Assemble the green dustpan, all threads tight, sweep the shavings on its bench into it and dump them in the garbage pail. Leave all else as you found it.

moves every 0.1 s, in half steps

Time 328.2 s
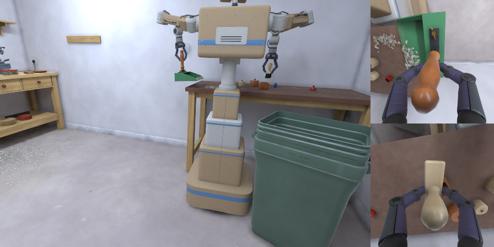C518 R669523671500600501413499549029t500479645i500525646e709430642 L492504726516598494407517532024t500520645i500479647e454427685

hold
L501492496499500497500t500475490i500543473
hold
hold
L501494496501500498500
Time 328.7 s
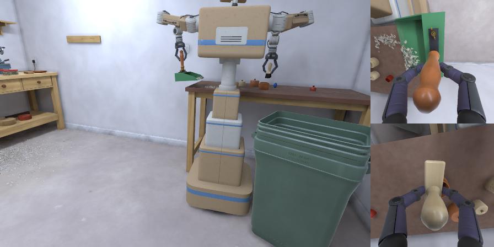C518 R669523671500600501413500549029t500479645i500525646e709430642 L491504726517598494407518532025t500520645i500479647e454428685

hold
R501498496
R504500495
R506500496
hold
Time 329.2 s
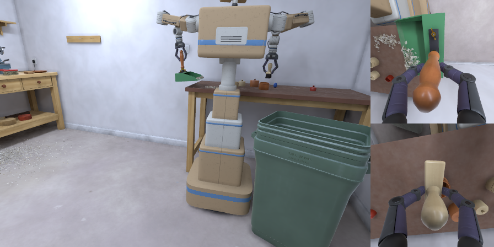C518 R670523671500600501413499549029t500479645i500525646e709431642 L491504726517598494407518532025t500520646i500479647e453428685

hold
hold
hold
hold
hold
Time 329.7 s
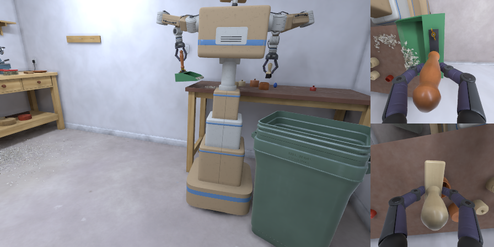C518 R670523671500600501413500549029t500479645i500525646e709431642 L491504726517598494407518532025t500520646i500479647e453428685

hold
hold
hold
hold
hold
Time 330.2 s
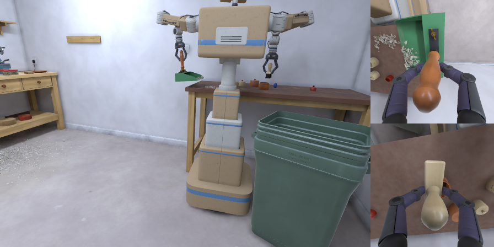C518 R670523671500600501413499549029t500479645i500525646e709431642 L491504726517598494407518532025t500520646i500479647e453428685

hold
hold
hold
hold
hold
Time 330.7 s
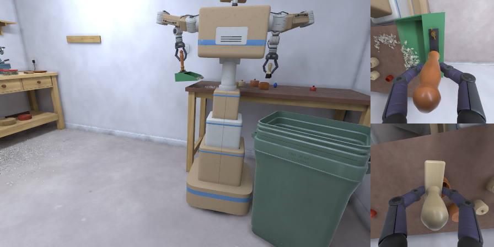C518 R670523671500600501413500549029t500479645i500525646e709431642 L491504726517598494407518532025t500520646i500479647e453428685

hold
hold
hold
hold
hold
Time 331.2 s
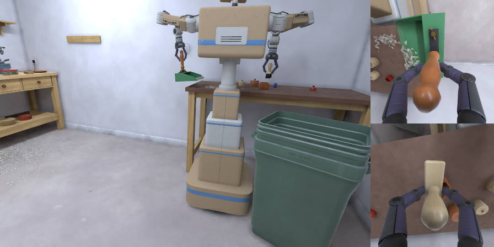C518 R670523671500600501413500549029t500479645i500525646e709431642 L491504726517598494407518532025t500520646i500479647e453428685

hold
hold
L503492499
L506492500 B499501501
L511492504 B497502501
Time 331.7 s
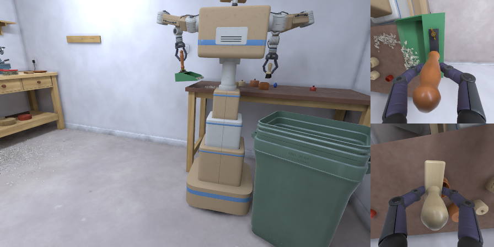C518 R670523671500600501413499548029t500479645i500525646e709431642 L492504727517598494407518531025t500520646i500479647e454428685

L512492507 B495503502
L516492510 B494504503
L521492512501502498500 B492505504
L524492517 B491505505
L525492518501502498500e531484526 B490506505
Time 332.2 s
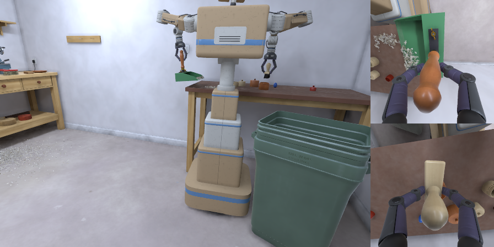C518 R665523668500600501412500547029t500479645i500525646e706431640 L492503727517598494407518531025t500520646i500479647e454426685

L529494519 B489507505
L532492523501502498500 B488507506
L533492525501504498500 B487508507
L533492525 B487508507
L533494525501502498500 B486508507
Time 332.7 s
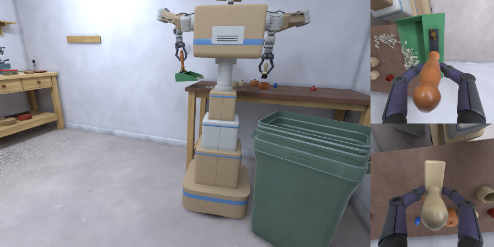C518 R659523665500600501411500545029t500479645i500525646e700431638 L492504727517598495407518531025t500520646i500479647e455423684

L536494528499502497500 B486509507
L535492526499504497500 B487509507
L535492526 B487508507
L532492524 B487508506
L532492523503502499500 B487508506
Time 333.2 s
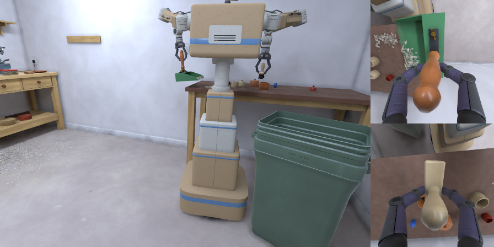C518 R651523661500600501410500543029t500479645i500525646e693431635 L492503727518598494407519531025t500520646i500479647e458422682

Rt500526489i500458476 L529492519 B488507506
L527492519500502500500 B489506506
L524494517 B491506505
L522494515501502498500 B492506504
L519494513501502498500 B493505503
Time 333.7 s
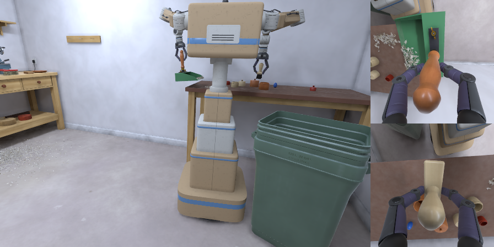C518 R646523658500600501409499541029t500478646i500524645e688431633 L492504727517598495407518531025t500520646i500479647e461423680

L514492507 B494503503
L511492504 B496502502
L506492500 B497501501
Rt500528487i500460478 Li500543472
L504494495 B500501501
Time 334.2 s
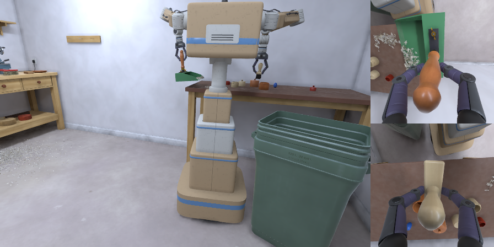C518 R645523657500600501409499541029t500478646i500524645e686431632 L492503726517598495407518531025t500521646i500479647e462423679

L507494494499502497500 B501502501
L507494494 B501503501
L508494495 B502505501
L514492492 B502506502
L516494491 B502507502
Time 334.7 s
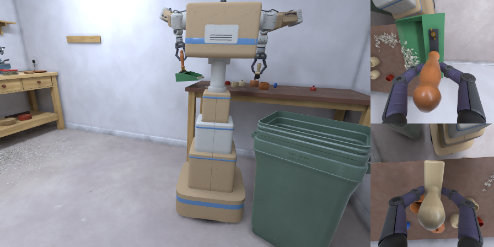C518 R642523659500600501408499540029t500478646i500524645e684431633 L492503727518598494407519531025t500521646i500479647e461423680

L519494490500502500500 B502508503
L521492489 B503509503
L524492487 B503510503
L528494489499502497500 B503511503
L528494489 B503512504
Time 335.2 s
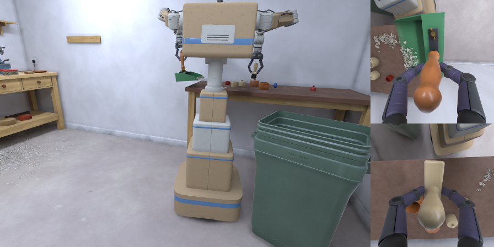C518 R636523662500600501408499539029t500478646i500524645e679431637 L492504726517598494407518532025t500521646i500479647e457423682

L530494488 B504513505
L533494486501502498500e519496505 B504514505
L535494487e521496506 B504514504
L535492485499502497500e523498506 B504515504
L537492486499502497500e523500506 B505515505
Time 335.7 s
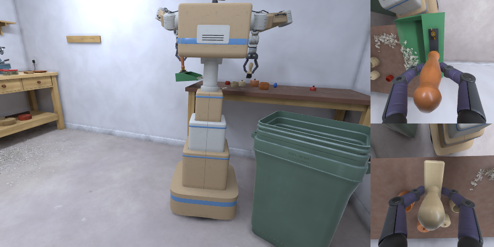C518 R628524667500600501407499537029t500478646i500524645e671431642 L492503726517598494407518531025t500521646i500479647e452422684

L537494486501502498500e525500507 B505516506
L537494486501502498500 B504516505
L537494486 B504516505
L538492484499502497500 B505516505
L540492485 B505516506
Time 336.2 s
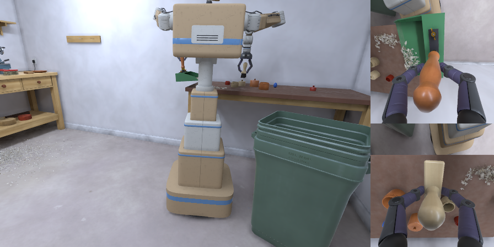C518 R618523672500600501407499535029t500478646i500524645e662431648 L492503726517598494407518531025t500521646i500479647e447422688

L536494488499502497500 B505516505
L537494486 B504516505
L535494487501502498500 B504515505
L535492485 B504515505
L533492486501502498500 B504514505
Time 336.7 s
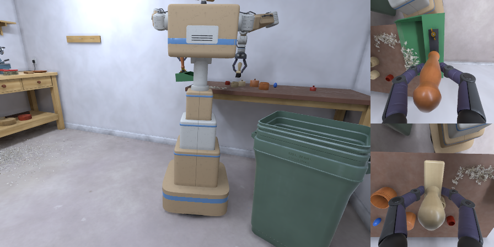C518 R609523677500600501406499534029t500478646i500524645e653431654 L492503726517598495407518531025t500521646i500479647e444423691

L532494488 B504514504
L529494490499502497500 B504513504
L526494488 B504512504
L526494488 B503511504
L523494489501502498500 B503510503
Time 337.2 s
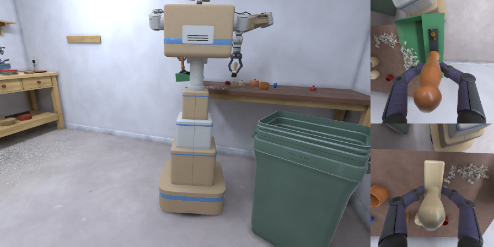C518 R601524681500600501405499532029t500478646i500524645e645431659 L492504726517598494407518531025t500521646i500479647e441423693

L519492490 B503509503
L518492492 B502508503
L515494495 B501506502
L511494493 B502505501
L509494493498502499500 B502504501
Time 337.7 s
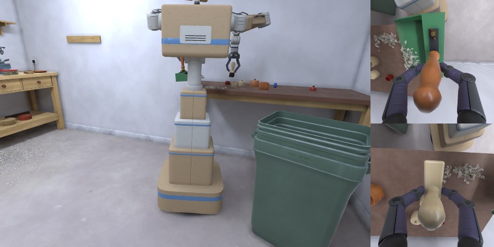C518 R597523682500600501405499531029t500478646i500524645e641431661 L492503726517598495407518531025t500521646i500479647e440423694

Rt500529487i500460479 L506494496 B501503501
hold
L498492495 B500501500
hold
hold
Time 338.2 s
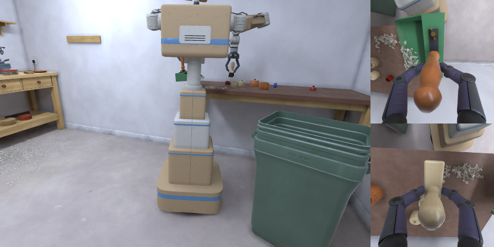C518 R596523683500600501405499531029t500478646i500524645e640431662 L492503726517598494407518531025t500521646i500479647e441423694

hold
hold
hold
hold
hold
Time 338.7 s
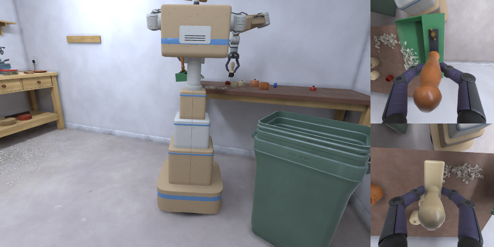C518 R597524683500600501405499531029t500478646i500524645e640431662 L492503726517598494407518531025t500521646i500479647e441423694

R500536489499510497500 L498500493502500501500
R501574481500522496500 L502510488503500503500e515500501
R503590480500524496500 L505520487504500506500e521500501
R502586482500520496500 L504524484504500508500e525506503
R500574487 L504524482504500508500e526510503
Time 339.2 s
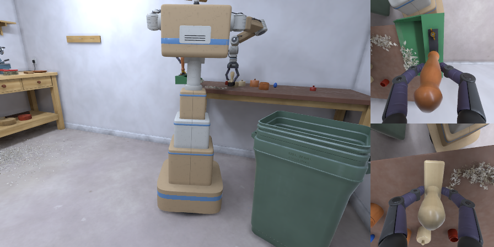C518 R598544679503600499412503547029t500478646i500524645e637442666 L494510724510599497406511532025t500521646i500479647e443424695

R500554494 L506520483505502508500e529510502
R500528496 L509512486505502508500e536506500
L513506488503500510500
R499502497500502500500 L514502490503498510500
L516502491503500510500
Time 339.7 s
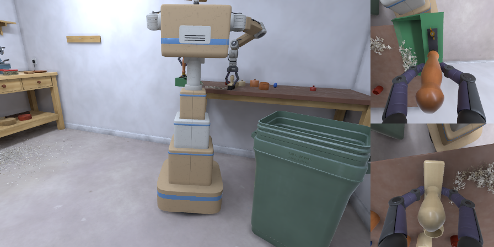C518 R598549679503600500412503548029t500478646i500524645e637447667 L497514721501600500405500532024t500521646i500480646e452425695

R497502497500500500500 L514500492504500508500
L508498495502500505500
Rt500529486i500461480
hold
L497494497
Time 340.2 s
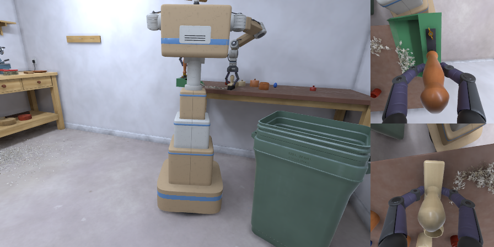C518 R598549679503600500412503547029t500478646i500524645e636447667 L499515721497600501406497533024t500522646i500481646e457425694

hold
hold
hold
R496498494
R489494494
R456494505
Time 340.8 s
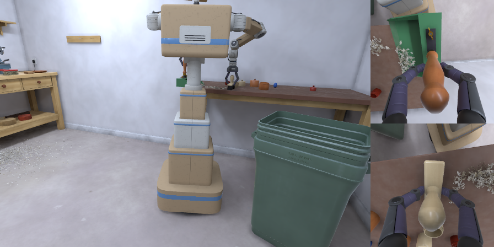C518 R597549679503600500412503547029t500478646i500524645e636447667 L499515721497600501406497533024t500522646i500481646e457425694

R421496522
R405496531
R404496531e413504557 Li500540474
R407496528e412502549
R406496529
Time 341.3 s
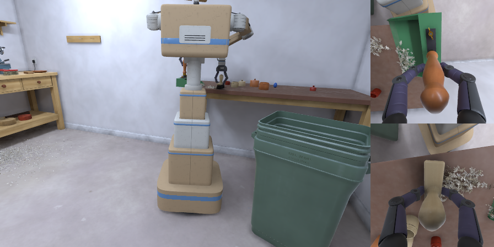C518 R574549686504600499412504547029t500478646i500524645e615449682 L499515721497600501406497533024t500522646i500481646e457425694

R406496529
R405496531
R408496530
R408496530502498501500
R423496525502488501500
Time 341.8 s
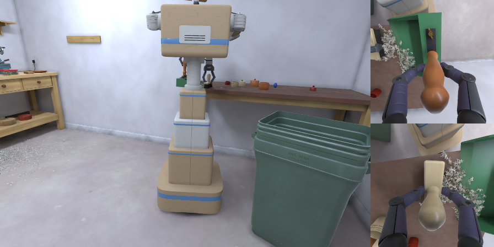C518 R548549695504600499412504547029t500478646i500524645e590452688 L499515721497600501406497533024t500522646i500481646e457425694

R437494520501478503500e437492504
R450492516499476502500
R454492515500482500500
R452492514502490501500
R454494515
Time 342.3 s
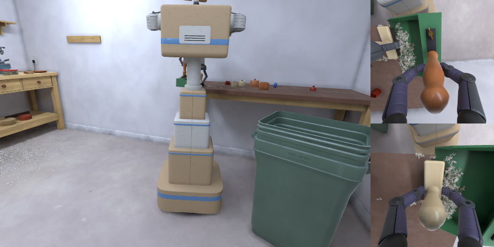C518 R533548700503600500405503532029t500478646i500524645e575450688 L499515721497600501406497533024t500522646i500481646e457425694

R460496511
R467494509
R480480503 Lt500472487i500540475
R494464500
R508452495
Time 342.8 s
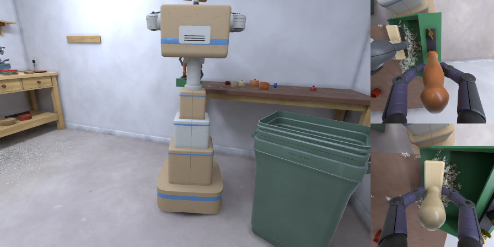C518 R525544702503600500405503531029t500478646i500524645e568449687 L499515721497600501406497533024t500522646i500481646e457425694

R522450493
R538466489500502500500
R557490483500506500500
R582500481500508500500e579496506
R597502478498508499500e589494501
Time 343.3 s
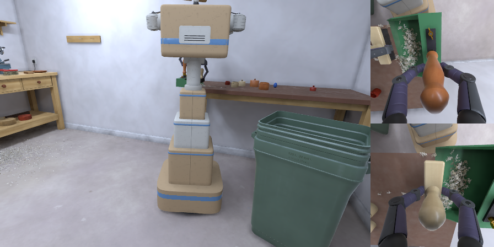C518 R538538699503600500406502535029t500478646i500524645e582444689 L499515721497600501406497533024t500522646i500481646e457425694

R604502477498508499500e596498495
R603502474500508500500e596500488
R603502474500508500500e594500481
R603502476498508499500e591498474
R604502477498510499500
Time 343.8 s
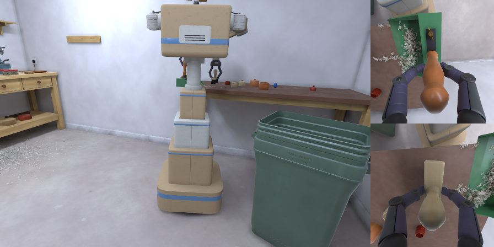C518 R567540694502600500409502542029t500478646i500524645e610443684 L499515721497600501406497533024t500522646i500481646e457425694

R603502476501510498500
R603502476501508498500
R597502478498508499500
R583500482498508499500
R566498484501506498500
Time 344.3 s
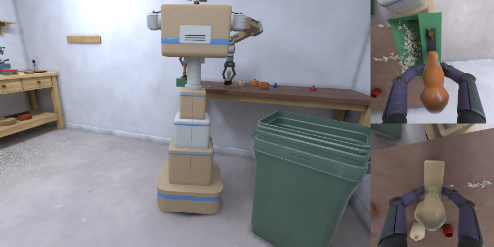C518 R594541689502600499413502550029t500478646i500524645e633443670 L499515721497600501406497533024t500522646i500481646e457425694

R534498489
hold
Rt500529486i500461481
hold
hold
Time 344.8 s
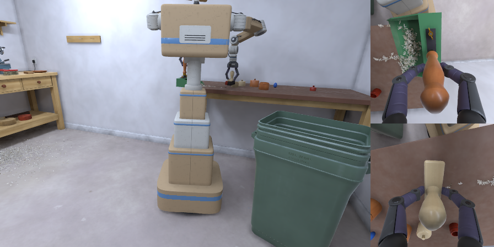C518 R599541688503600499414503550029t500478646i500524645e637443667 L499515721497600501406497533024t500522646i500481646e457425694

R499496497
R496494499 Li500539476
hold
hold
hold
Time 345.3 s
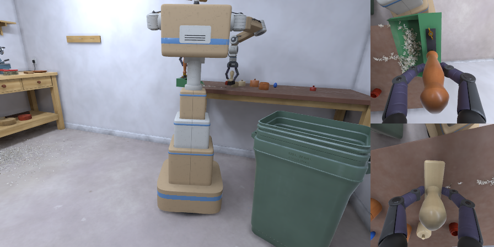C518 R599541688503600499414503550029t500479646i500524645e637443667 L499515721497600501406497533024t500522646i500481646e457425694

hold
R497496497
R493506491e493500508
R487522483
R489530483
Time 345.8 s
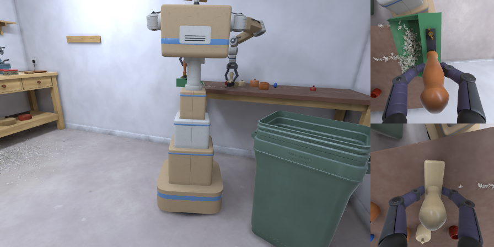C518 R597545686503600499414503550029t500479646i500524645e636444668 L499515721497600501406497533024t500522646i500481646e457426694

R493532489
R478522507
R447508529500500500500
R422498544
R414494549
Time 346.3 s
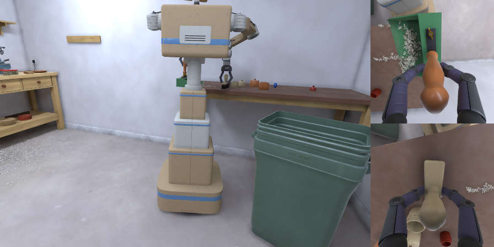C518 R585549693503600499414503550029t500479646i500524645e626449676 L499515721497600501406497533024t500522646i500481646e457425694

R414496547
R417496546e414504543
R419496547e412500538
R416496548
R416496548502494501500
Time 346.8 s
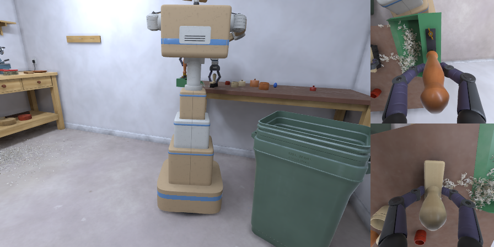C518 R562549706503600499414504550029t500479646i500524645e603450686 L499515721497600501406497533024t500522646i500481646e457426694

R416496548502484501500
R423494540502478501500 Lt500471486i500539477
R435494527502478501500
R444494518502482501500
R450492514500486500500
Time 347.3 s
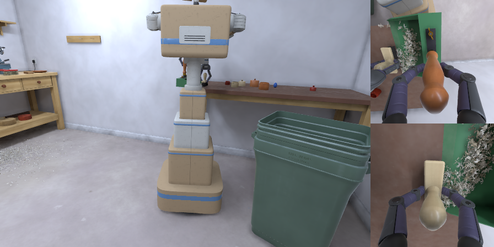C518 R544548715503600499406503534029t500479646i500524645e581451689 L499515721497600501406497533024t500522646i500481646e457425694

R455492513500492500500
R452494514
R455496513
R464496510
R475486506
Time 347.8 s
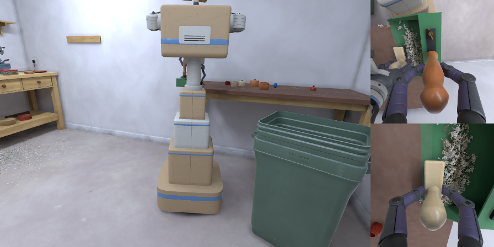C518 R532548719503600499405504532029t500479646i500524645e565453686 L499515721497600501406497533024t500522646i500481646e457425694

R489470500502500501500
R503458497
R514448492
R528456482e543464511
R542482473e555478512
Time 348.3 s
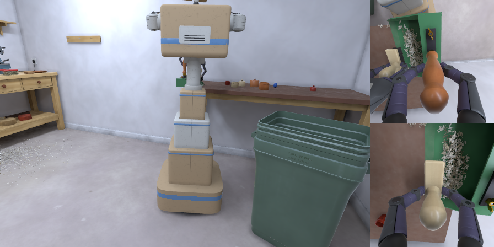C518 R535538718503600500405503532029t500479646i500524645e570445687 L499514721497600501406497533024t500522646i500481646e457425694

R558498464
R575502453
R586504446
R584504446
R586504444
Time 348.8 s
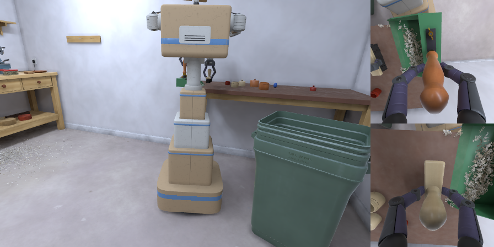C518 R556539706503600501405502532029t500479646i500524645e595444688 L499515721497600501406497533024t500522646i500481646e457425694

R584504446e583498482
R578504450e574496478
R562502459
R540500472
R516498487
